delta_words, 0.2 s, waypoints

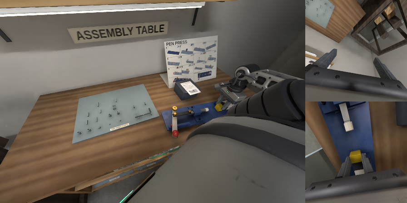R 384 437 368, 0 100 0, -23 0 97, 31. L -480 -101 -26, -40 88 25, -65 -8 -76, 110. Base. Head -39 48. Camera 1338, 0 74 67, 100 0 0

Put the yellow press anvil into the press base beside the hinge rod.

R left 2 tipaway 0 close 10 L left 1 away 1 tipaway 0 B500500500 E500500
